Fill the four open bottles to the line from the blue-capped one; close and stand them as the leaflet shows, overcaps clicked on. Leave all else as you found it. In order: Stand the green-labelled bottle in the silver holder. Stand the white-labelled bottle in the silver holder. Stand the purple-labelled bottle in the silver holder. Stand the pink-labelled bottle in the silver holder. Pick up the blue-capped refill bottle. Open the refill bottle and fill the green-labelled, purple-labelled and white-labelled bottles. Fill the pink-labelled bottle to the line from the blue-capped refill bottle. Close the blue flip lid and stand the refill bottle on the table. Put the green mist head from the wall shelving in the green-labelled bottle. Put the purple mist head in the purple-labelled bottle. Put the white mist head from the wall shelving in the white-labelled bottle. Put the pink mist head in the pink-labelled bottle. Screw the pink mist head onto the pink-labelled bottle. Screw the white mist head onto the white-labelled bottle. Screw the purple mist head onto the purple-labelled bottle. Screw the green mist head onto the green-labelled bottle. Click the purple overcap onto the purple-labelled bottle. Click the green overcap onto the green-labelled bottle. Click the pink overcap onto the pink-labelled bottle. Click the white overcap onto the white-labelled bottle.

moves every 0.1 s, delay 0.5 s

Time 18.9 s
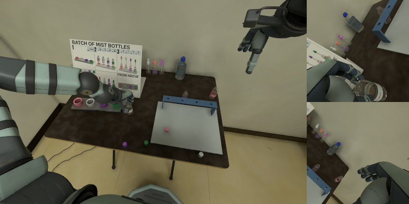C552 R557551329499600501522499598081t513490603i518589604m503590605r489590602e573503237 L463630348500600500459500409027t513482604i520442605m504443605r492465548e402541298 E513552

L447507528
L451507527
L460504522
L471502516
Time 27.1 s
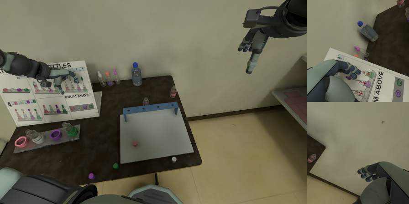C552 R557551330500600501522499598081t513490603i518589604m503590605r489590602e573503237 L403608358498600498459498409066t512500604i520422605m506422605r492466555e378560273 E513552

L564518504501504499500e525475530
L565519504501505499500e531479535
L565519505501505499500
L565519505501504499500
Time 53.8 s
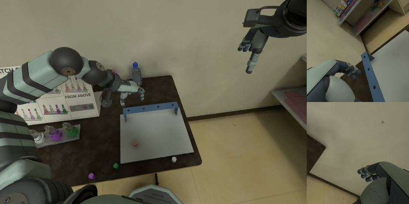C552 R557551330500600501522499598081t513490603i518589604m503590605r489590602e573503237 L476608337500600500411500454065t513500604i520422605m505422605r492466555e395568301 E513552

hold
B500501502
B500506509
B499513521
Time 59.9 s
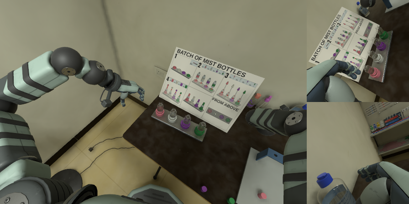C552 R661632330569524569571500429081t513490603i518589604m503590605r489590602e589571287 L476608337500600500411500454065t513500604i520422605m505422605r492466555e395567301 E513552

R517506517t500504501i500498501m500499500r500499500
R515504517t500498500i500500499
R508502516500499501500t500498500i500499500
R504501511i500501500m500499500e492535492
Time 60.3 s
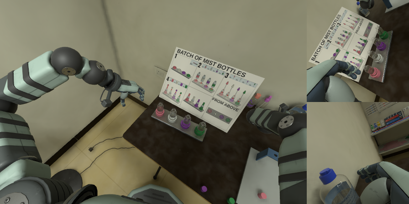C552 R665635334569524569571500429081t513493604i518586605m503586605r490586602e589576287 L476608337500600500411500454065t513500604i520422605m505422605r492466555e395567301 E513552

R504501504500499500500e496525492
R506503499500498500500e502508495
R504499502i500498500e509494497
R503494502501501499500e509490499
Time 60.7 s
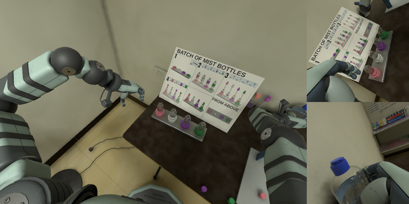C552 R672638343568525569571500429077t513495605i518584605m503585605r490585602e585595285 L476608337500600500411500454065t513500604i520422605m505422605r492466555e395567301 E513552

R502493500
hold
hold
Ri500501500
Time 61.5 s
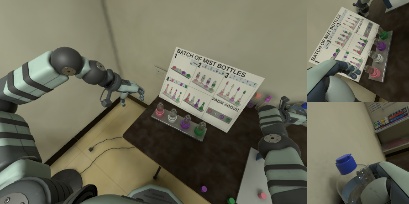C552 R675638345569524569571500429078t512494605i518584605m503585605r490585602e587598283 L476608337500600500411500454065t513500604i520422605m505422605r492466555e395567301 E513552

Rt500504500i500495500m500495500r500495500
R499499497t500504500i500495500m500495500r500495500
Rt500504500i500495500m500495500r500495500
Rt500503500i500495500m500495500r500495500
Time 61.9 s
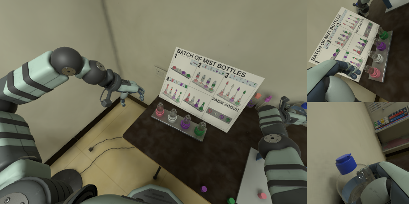C552 R675638345569524569571500429076t513495605i518583605m503584605r490584602e587598283 L476608337500600500411500454065t513500604i520422605m505422605r492466555e395567301 E513552

Rt500503500i500495500m500495500r500495500
Rt500503500i500501500m500495500r500499500
Rt500498500i500502500m500495500r500501500
Rm500495500
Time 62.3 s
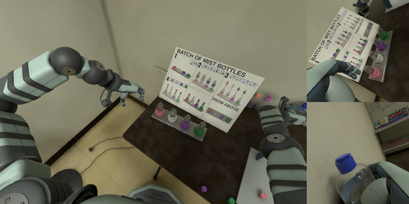C552 R675638345569524569571500429064t513500605i518576605m503577605r490577602e588597283 L476608337500600500411500454065t513500604i520422605m505422605r492466555e395567301 E513552

Rt500511500i500492500m500497499r500498500
Rt501527497i500484499m500495499r500497500
Rt502537493i500479497m500491498r500495500
Rt502532494i499482498m500489498r500494500
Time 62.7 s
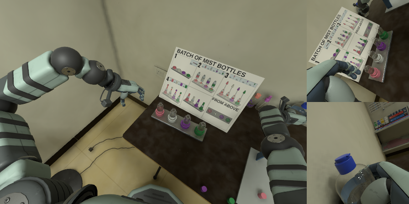C552 R675638345569524569571500429057t513503605i518574605m504572605r490574602e588597283 L476608337500600500411500454065t513500604i520422605m505422605r492466555e395567301 E513552

Rt502532493i499479497m500485497
Rr500494500e503498499
Rm500486497r500494500
hold
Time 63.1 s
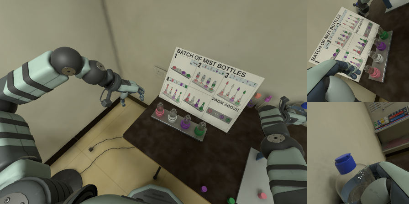C552 R675638345569524569571500429050t513508605i518570605m504571605r490574602e588597283 L476608337500600500411500454065t513500604i520422605m505422605r492466555e395567301 E513552

Re502498499
R499497498
R499489498
R499481498
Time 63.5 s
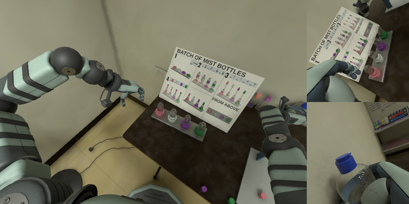C552 R675638345569524569571500429049t513508604i517569605m503570605r489573602e589596282 L476608337500600500411500454065t513500604i520422605m505422605r492466555e395567301 E513552

R499474496i500481497r501494499
R499474496
R499482497
R499493498
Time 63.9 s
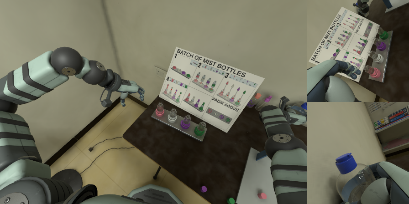C552 R675638345569524569571499429049t513508604i517569605m503570605r489573602e590595282 L476608337500600500411500454065t513500604i520422605m505422605r492466555e395567301 E513552

hold
hold
hold
hold
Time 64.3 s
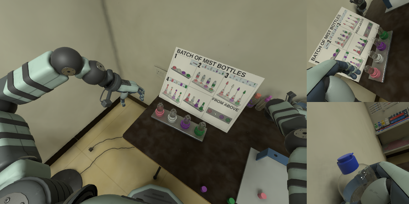C552 R675629345568524569571500430046t513509604i517568604m503569605r490572602e596584281 L476608337500600500411500454065t513500604i520422605m505422605r492466555e395567301 E513552

R498497497
R498496497
hold
hold
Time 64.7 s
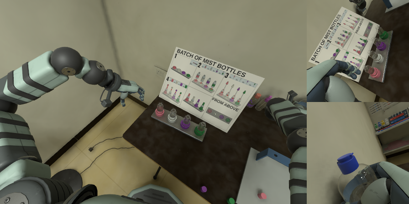C552 R675628345569524569571500429046t513509604i517568604m503569605r490572602e596583280 L476608337500600500411500454065t513500604i520422605m505422605r492466555e394567300 E513552

hold
hold
Lt500501500i499498500m500507499
Lt500505500i497494500m499523491
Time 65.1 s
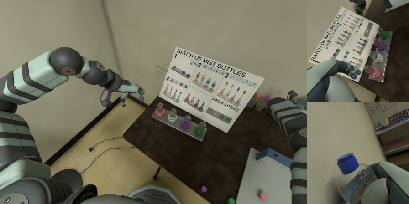C552 R675628344568524569571500430046t513509604i517568604m503569605r490572602e597582280 L476608337500600500411500454065t513500604i520422605m505422605r492466555e394567300 E513552

Lt500509500i494491499m499537473
Lt500509499i494492498m500532461
Lm501517469
Lm500504487
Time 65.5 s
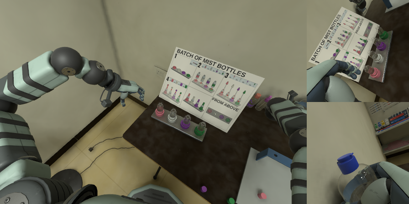C552 R675628344568524569571500429046t513509604i517568604m503569605r490572602e597582280 L476608337500600500411500454065t513500604i520422605m505422605r492466555e394567300 E513552

Lm501501495
hold
hold
Lm500500499
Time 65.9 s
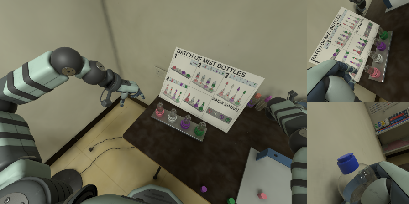C552 R675628344568524569571500429046t513509604i517568604m503569605r490572602e597582280 L476608337500600500411500454060t512509604i514412604m504462572r492466555e394567300 E513552

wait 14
R488490495500497500500e507481498 Lt500497501i500509500
R476482492500493500500 Lt500494501i500513496
R466474488500490500500 Lt500492499i500514491
R461472487499488501500 Lt500490495i500510488
R456468487499486501500e516461476 Lt500489490i500509492
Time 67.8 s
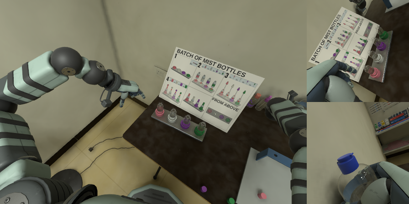C552 R675628344568524569571500429046t513509604i517568604m503569605r490572602e597582280 L476608337500600500411500454061t512510603i513411604m505463563r492466555e394567300 E513552

R452465488500484500500e512463475 Lt500489488i500503496
R449463488500483500500e511469474 Lt500491492i500499500
R448463487500483500500 Lt500497499i501503499m500500499
R447462487500482500500 Lt500502500i500502500
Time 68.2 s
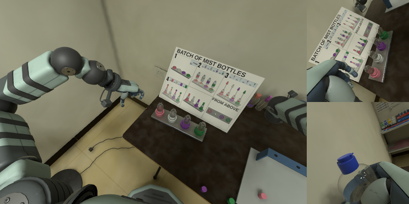C552 R663620342560524576579500438046t513509604i517568604m503569605r490572602e603569275 L476608336500600500411500454045t512503604i513427598m505463563r492466555e394567300 E513552

R447462488500482500500e497469482 Lt500499498
R446464490500483500500e484458492 Lt500499498i500502499
R444467491500482499500t502532493i500482498m501488497r499494500e473450495 Lt500494498i501506498m500500498r500500498
R442474494499481499500e467451496 Lt500499499i500499500m500500501r500501500
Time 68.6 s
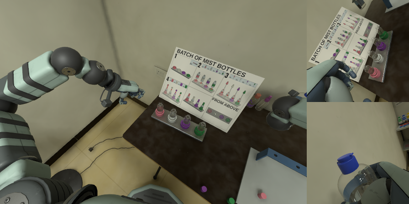C552 R643606338540525588591500459046t513509604i517568604m503569605r490572602e610554264 L476608337500600500411500454030t513490592i513431592m505463563r492466555e395567301 E513552

R441480496499481500500e473464496 Lt500499499i499498501m500500501r500500501
R442489499499480501500e491483490 L506493499500503500500i499497501r500500501
R445498503499478501500e513503481 L516485501500507499500i500499500
R449503506499477500500e528518475 L526478502500510499500e519484513
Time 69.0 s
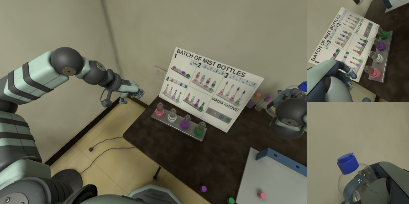C552 R619590334516525596599500484046t513509604i517568604m503569605r490572602e609540255 L476608337500600500411500454028t513489591i513435591m505463562r492466555e394567301 E513552

R451506507500478500500e532530478 L533473503500514499500
R453507508501479500500e529535487 L537469503500516498500e532477518
R454509510501480500500 L540469503500517498500e536475517
R454511512501480500500 L543470504501518498500
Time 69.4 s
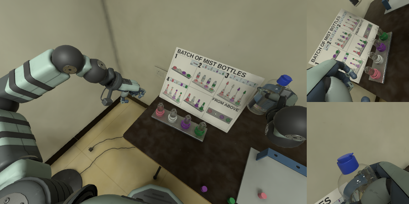C552 R591584334483526595599500517046t512509604i517568605m504569605r489572602e602525250 L479605337501600500409501459026t513488590i513434592m505463562r492466555e398566303 E513552

R452515514500479500500 L547472505500521498500
R451517515501479500500 L553474506500524497500
R451519515501479500500 L558477506500526497500
R460517512500482500500 L560483506500527497500e581470497
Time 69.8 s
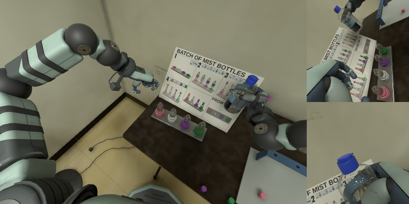C552 R570588338456526586589500545046t512509604i517568605m504569605r489572602e612538246 L494593339503600499402503480027t513488590i513434591m505463562r492466555e410556310 E513552

R469512509500486500500 L559487506500526496500e587472486
R483506504501492500500 L551491505501522496500e582486480
R493501500 L540494504501518497500e573505481
R498499499 L523497501501512498500e547511488
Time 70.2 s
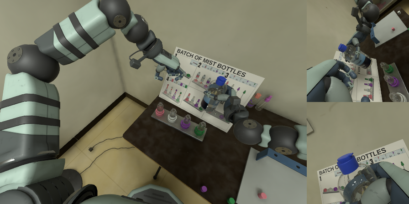C552 R551595343435526571574500567046t512509604i517568605m504569605r489572602e611545255 L514583341506600498401506511027t513488590i513434591m505463562r492466555e428548315 E513552

hold
L497500499
hold
hold
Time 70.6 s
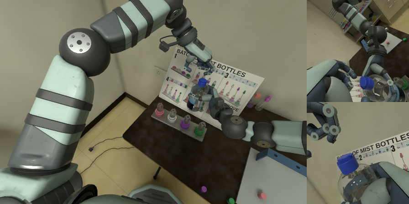C552 R539600346424526560562500579046t512509604i517568605m504569605r489572602e606549266 L538578344509599495411510545027t513488590i513434591m505463562r492466555e463537310 E513552

hold
hold
R501500499 L497500497
Rt502531493r501494499
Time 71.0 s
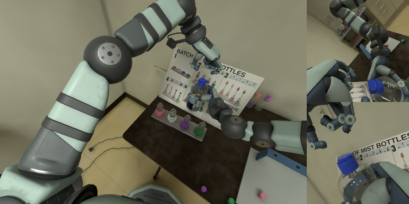C552 R539600346424526559561500579046t512509604i517568605m504569605r489572602e606549266 L542578345509599495415511552027t513488590i513434591m505463562r492466555e474539307 E513552

hold
hold
hold
B497503502
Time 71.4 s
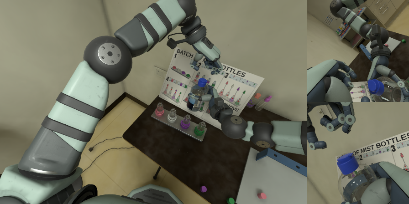C552 R539600346424526560562500579046t512509604i517568605m504569605r489572602e606549266 L542578345509599495415511552027t513488590i513434591m505463562r492466555e474540308 E513552

L498500498 B490511506
B480522510
B472531514
B465539518
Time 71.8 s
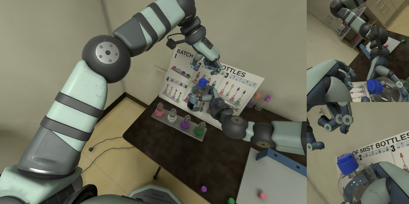C552 R540601346424526560562500579046t512509604i517568605m504568605r489572602e606550266 L542578345509599495415511552027t513488590i513434591m505463562r492466555e473539308 E513552

B460543521
B458545522
B459544522
B461542521
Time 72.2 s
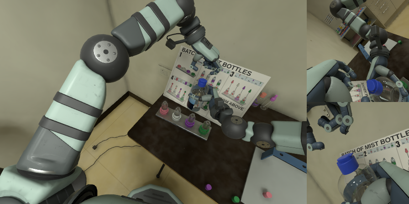C552 R538601345424526559561500579046t512510604i517568605m504568605r489572602e604549265 L540578344509599494415511552027t513488590i513434591m505463562r492466555e470539307 E513552

B466537518
B474529514
B482520510
L503501500500500501500 B491510505
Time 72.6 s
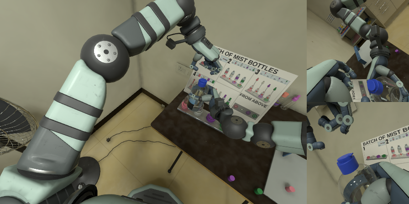C552 R539600346424526560561499579046t512509604i517568605m504568605r489572602e610549267 L542578345510599495415511551027t513488590i513434591m505463562r492466555e477539310 E513552

hold
hold
hold
hold
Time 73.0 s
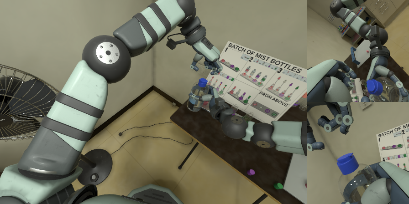C552 R540600346424526560562499579046t512509604i517568605m504568605r489572602e610550267 L542578345510599495415511552027t513488590i513434591m505463562r492466555e477539309 E513552

hold
hold
hold
hold
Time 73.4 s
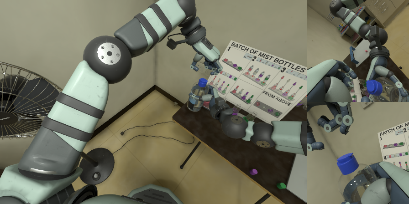C552 R539601346424526560562500579046t512509604i517568605m504568605r489572602e605550266 L541579345509599494415510552027t513488590i513434591m505463562r492466555e473539307 E513552

L500509496500496500500
Rt503531494m500488497 L499517493500493500500
L498518493500494500500
L498515495501495500500
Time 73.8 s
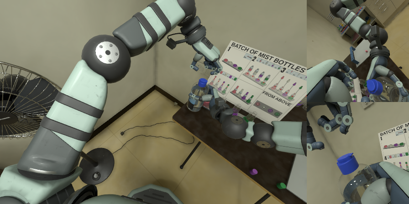C552 R540601346424526560562500579046t512509604i517568605m504568605r489572602e607550266 L542578345509599495415510552027t513488590i513434591m505463562r492466555e474539308 E513552

L498514496
L498511498
L498506499
hold
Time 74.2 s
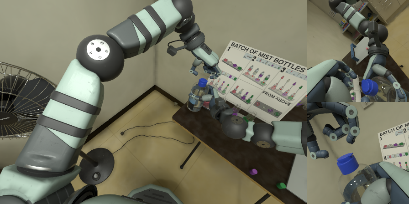C552 R539601346424526560562500579046t512509604i517568605m503568605r489572602e606550266 L542583343509599495412510546027t513488590i513434591m505463562r492466555e470540310 E513552

hold
hold
hold
L497499499
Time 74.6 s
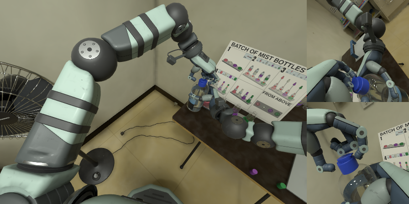C552 R540601346424526559562500579046t512509604i517568605m503568605r489571602e606550266 L542589343509600496410510543027t513488590i513434591m505463562r492466555e465543313 E513552

hold
hold
hold
Lt500497500i500503500
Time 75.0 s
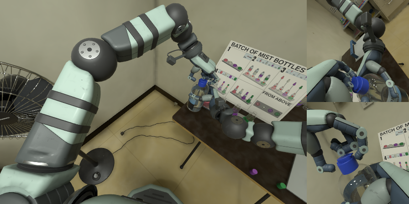C552 R540601346424526560562500579046t512509604i517568605m503568605r489571602e606550266 L542589343509600496410510543027t513488590i513434591m505463562r492466555e465543313 E513552

Lt501496500i501505500
Lt501496500
Li500499500
Lt500498500
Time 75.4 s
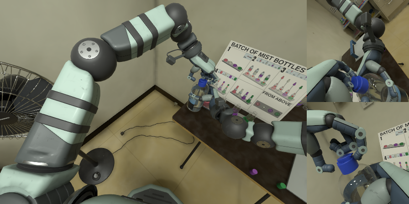C552 R540601346424526560562500579046t512509604i517568605m503568605r489571602e606550266 L541588343509600496410510543027t513488590i513434591m505463562r492466555e464543313 E513552

hold
Lt500498500
Lt501497500
hold
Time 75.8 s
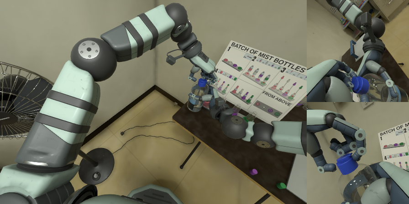C552 R539601346424526559562500579046t512509604i518568605m503568605r489571602e606550266 L541588343509600496410510543021t514484590i514437592m505463562r492466555e464543313 E513552

Lt500498500
hold
Lt500499500
Lt500499500
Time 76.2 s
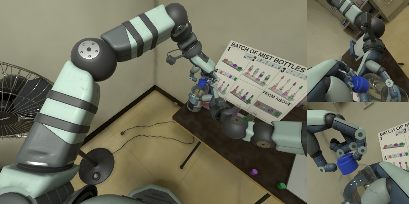C552 R540601346424526560562500579046t512509604i517568605m503568605r489571602e606550266 L541588343509600496410510543020t514482590i513434592m505463562r492466555e464543313 E513552

Lt500499500
Lt500499500
hold
Lt500499500
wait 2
Lt500502499i500503499
Lt500498498i501507498m500500498r500500498
Lt501492497i502511497m500500497
Lt501489497i502513496r500500497
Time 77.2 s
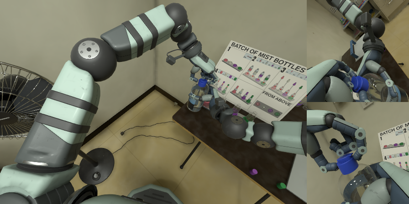C552 R540601346424526560562500579046t512509604i517568605m503568605r489571602e606550266 L541588343509600496410510543016t514478590i513434592m505463562r492466555e464543313 E513552

Lm500500497
L498499498498500497500t501489496i501512496r500500498
L498499498496500492500i502512496m500500497r500500498
L498500499494500488500t502488496r500500498
L497499500494500487500m500500497r500500498
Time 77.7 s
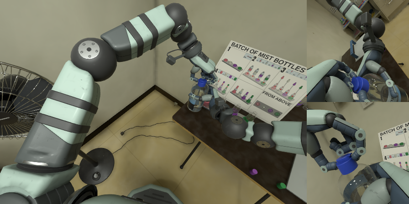C552 R539601346424526559562500579046t512509604i518568605m503568605r489571602e606549266 L541588343509600496410510543014t514477589i514438590m505463561r492466554e465543313 E513552

R498498499 L497499499494500487500
L498499499494500487500i502513495m500500498r500499498
L499499498494500487500
L499499499494500488500t502491498i502512494m500499498r500499498
